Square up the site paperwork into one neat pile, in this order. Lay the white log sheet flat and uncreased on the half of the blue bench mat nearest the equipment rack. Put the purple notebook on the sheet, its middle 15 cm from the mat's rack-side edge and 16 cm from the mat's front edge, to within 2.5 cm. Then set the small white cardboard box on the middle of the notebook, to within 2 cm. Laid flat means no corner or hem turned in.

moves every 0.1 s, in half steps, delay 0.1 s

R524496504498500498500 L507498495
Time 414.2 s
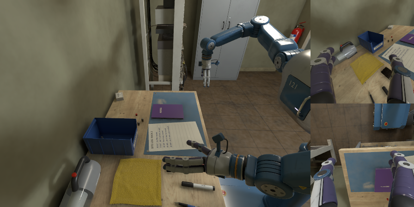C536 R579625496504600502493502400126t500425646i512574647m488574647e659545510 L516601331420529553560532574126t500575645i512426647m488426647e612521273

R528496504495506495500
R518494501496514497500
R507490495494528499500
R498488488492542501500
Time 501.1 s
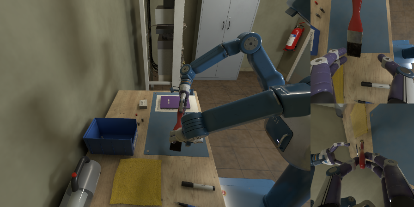C536 R530626409478554419512584553006t500488644i512512646m488510646e617552450 L527631368502585553599506487074t500546645i512455647m488455646e607552330

R511502467498486502500
R508498485498494502500
hold
R504498501498500500500
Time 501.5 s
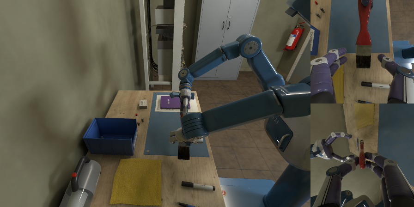C536 R532627401487553416505585553006t500488644i512512646m488510646e614553444 L527631368502585553599506487074t500546645i512455647m488455646e607552330

hold
hold
hold
hold
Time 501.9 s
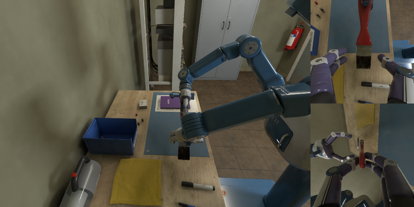C536 R532627401488553416505585552006t500488644i512512646m488510646e614554444 L527631368502585553599506487074t500546645i512455647m488455646e607552330

R506496501
hold
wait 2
L506504503t500496500i500502500m500503500
L505510507t500488500i500508500m500509500
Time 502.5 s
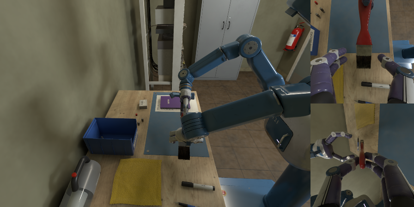C536 R532627401488553416505585552006t500488644i512512646m488510646e614553444 L527631368502585553599506487074t500546645i512455647m488455646e607552330

L506520513500498500500t500495500i500504500m500504500
L507528517t500501500i500501500m500500501
L509532520m500497500
L509532520m500498500
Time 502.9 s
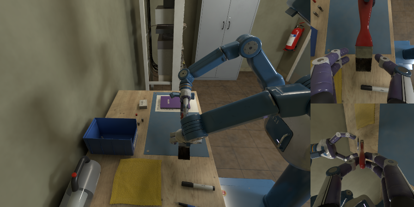C536 R532627401488553416505585552006t500488644i512512646m488510646e614553444 L527636371501585553599506488065t500541645i512459647m488459647e606553333

L508524515
L506514511
hold
R504496501 L506500501
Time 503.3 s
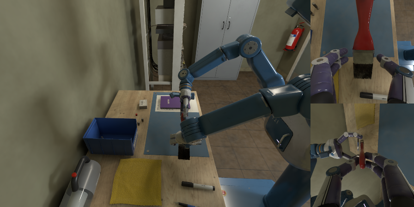C536 R532627401488553416505585552006t500488644i512512646m488510646e614553444 L528641374501585553599506488068t500543645i512458647m488458647e605554335

hold
Lt500488500i500512500m500512500
hold
R504498501 Lt500488500i500512500m500512500
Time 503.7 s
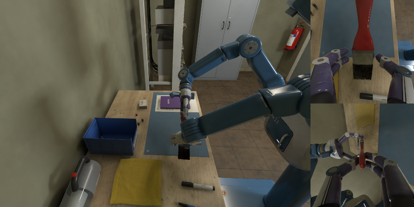C536 R532626401488553416505585552006t500488644i512512646m488510646e614553444 L528641374501585553599506488058t500538645i512463647m488463647e605555335

Lt500497500i500502500m500502500
Lt500490498i500507498m500507498
Lt500481495i500514497m500513497
Lt500476492i500518495m500518495
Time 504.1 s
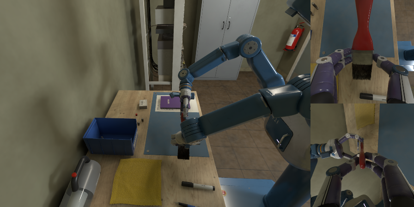C536 R532627401487553416505585552006t500488644i512512646m488510646e614553444 L528641374501585553599506488047t500533645i512468646m488469646e605555335

Lt500477493m500517496
Lt500476492i500520495m500519495
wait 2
Rt500517492i500485493m500485493
Rt500499500i500499500m500499500
Rt500498500i500502500m500502500
Rt500496500i500504500m500504500
Rt500490500i500511500m500512500
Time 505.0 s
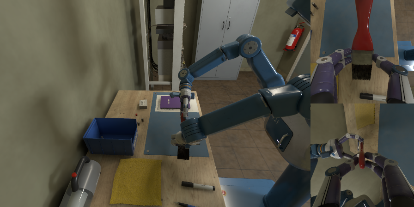C536 R532626401487552416505585552012t500484645i512514646m488513646e614553444 L528641374501585553599506488045t500531645i512469646m488469646e605555335

Rt500486500i500514500m500516500
Rt500490500i500510500m500512500
Rt500496500m500505500
hold
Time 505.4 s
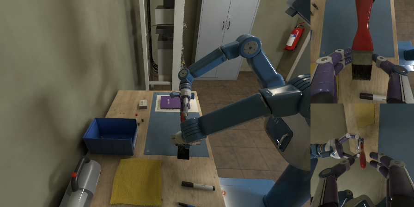C536 R532626401488552416505585552036t500473645i512526646m488526646e614553444 L528641374501585553599506488045t500531645i512469646m488469646e605555335

Rt500500501i500500501
R504496503t500488501i500512501m500512501
R505492509m500512500
R507486519t500490500i500510500
R510478530
R510474538m500502500
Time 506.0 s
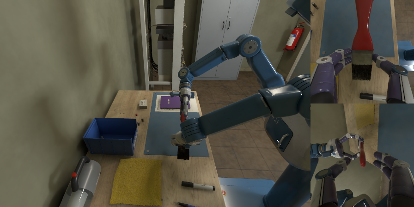C536 R532625404488552416505585552058t500462646i512537647m488537646e616553448 L528641374501585553599506488045t500531645i512469646m488469646e605555335

R510472540
R509476534
R507484523
R506490513
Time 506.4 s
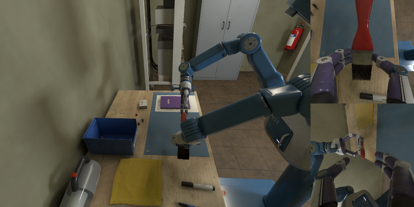C536 R534620411487552416505585552060t500461646i512538647m488538647e618552453 L528641374501585553599506488045t500531645i512469646m488469646e605555335

hold
hold
hold
R496498512504500503500t500488500i500512500m500512500 L504498499500504502500
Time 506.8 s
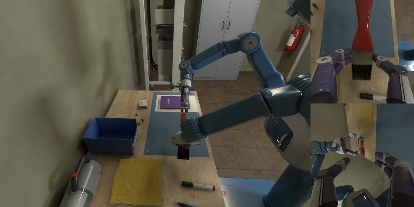C536 R534619413488552416505585552060t500461646i512538647m488538647e619552454 L528641374501585553599506488045t500531645i512469646m488469646e605555335

R487500528507502505500t500479500i500521500m500521500 L505498497497510504500
R474502551513504508500 L503500492495520507500
R463504571519504511500 L502502488492528511500
R460510577522504512500 L500504486492532511500
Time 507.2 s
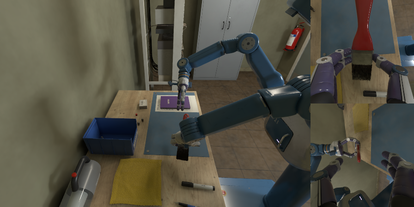C536 R529620421484557420502581558097t500442646i512556647m488556647e618554456 L528642373503587550597510477045t500531645i512469646m488469646e604555335

R458514576526506514500 L500504484490534511500
R457518570530508517500 L500504484490532511500
R457520566532508517500 L502502484490534513500
R460524563532506517500 L502502484492534513500
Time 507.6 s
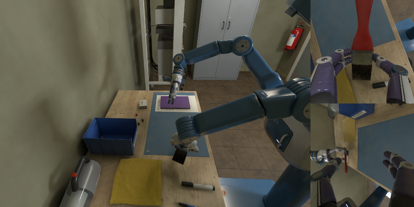C536 R518624437475570433496569573101t500440646i512558647m488559647e615558461 L527643369507590543588514454045t500531645i512469646m488469646e602557335

R458526562529506519500 L502502484492534511500
R458528562531508519500 L502504484490534511500
R460526563532508517500 L500504484490534511500
R460526563531508519500 L502504486490534513500
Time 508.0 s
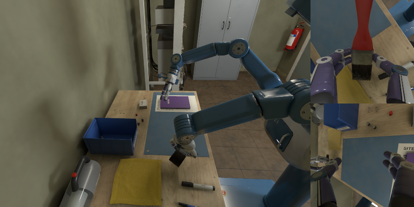C536 R508630450463579451492550586101t500440646i512558647m488559647e612561462 L526644365509594534572517432045t500531645i512469646m488469646e601558336

R460528563531506519500 L502504486490534513500
R460534565532506517500 L504506490490534511500
R458538564530508517500 L503510492492532511500
R457546566530508517500 L503512492492532511500
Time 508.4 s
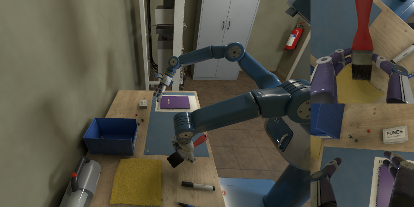C536 R498637465451582470490529595101t500440646i512558647m488559647e608566462 L526646362509596525551517416045t500531645i512469646m488469646e600559337

R459550569529506519500 L503510492490534513500
R461550567529506519500 L503510492490534513500
R466546562526506516500 L503510492490532511500
R477534545521506511500 L503512492490532511500
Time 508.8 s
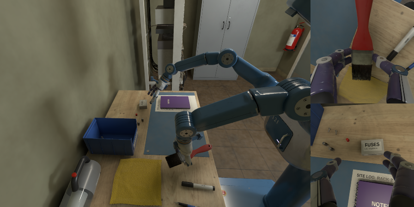C536 R486649481439579491492505600101t500440646i512558647m488559647e601577464 L525649360505599515524514404045t500531645i512469646m488469646e601559340

R487522528513504508500 L505516493492532511500
R500508514507504505500 L509524495493528509500
R507500505 L510534498495522507500
L512540502497516506500
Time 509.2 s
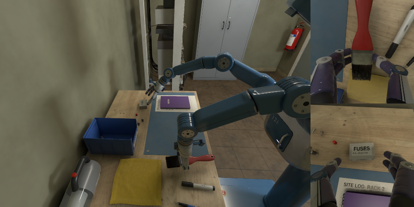C536 R483652485436577497494499600101t500440646i512558647m488559647e599580464 L525655359501600509503509400045t500531645i512469646m488469646e602559343

R508498499500500500500 L512544502497508504500
L508534501
L506522501500502500500
L506512501
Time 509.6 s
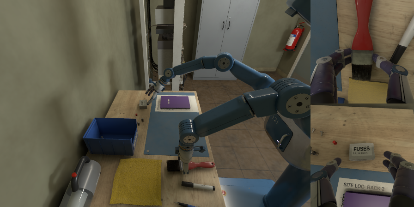C536 R483652485436577497494499600101t500440646i512558647m488559647e599580464 L526663359500600508499508400045t500531645i512469646m488469646e600562345

L506506501
hold
hold
hold
hold
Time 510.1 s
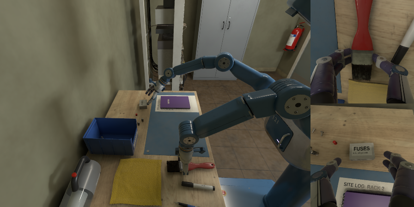C536 R483652485436577497494499600101t500440646i512558647m488559647e599580464 L526664359500600508499508400045t500531645i512469646m488469646e600562345

R506498499
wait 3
Lt500488497i500510498m500510498
Lt500499500i500501500m500501500
Lt500502500i500498500m500498500
L506502501t500504500i500496500m500496500
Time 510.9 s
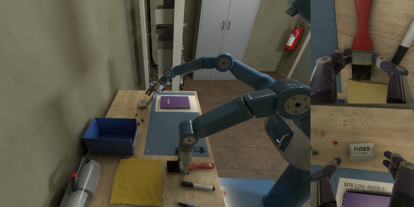C536 R483652485436577497494499600101t500440646i512558647m488559647e599580464 L526664359500600507499507400047t500531645i512467647m488468646e600562345

Lt500511501i500490500m500490500
Lt500516501i500488500m500488500
Lt500518501i500491500m500491500
Lt500517500i500497500m500496500
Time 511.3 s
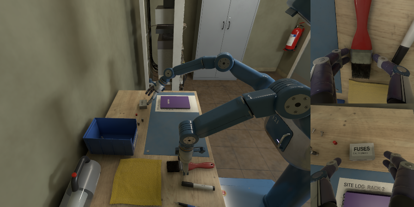C536 R483652485436577497494499600101t500440646i512558647m488559647e599580464 L526664359500600508499508400059t500536645i512459647m488460647e600562345

Lt500513500
Lt500510500
L504498499
L504490499t500505501
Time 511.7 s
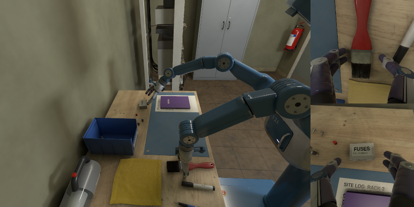C536 R483652485436577497494499600101t500440646i512558647m488559647e599580464 L526664359500600507499507400076t500549645i512456647m488456646e600562345

L504474499504500503500t500501501
R508498501 L505452497503500505500t500493500
L504432490503500509500t500492500
L500418484504498513500t500493500
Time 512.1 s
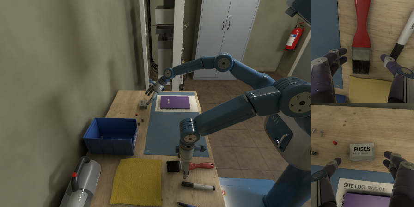C536 R483652485436577497494499600101t500440646i512558647m488559647e599580464 L526659358498600509499509400079t500552646i512456647m488456646e602559344

L495410477505498517500
L496410473507498519500t500498500
L495422477507498517500
L499444484504500513500
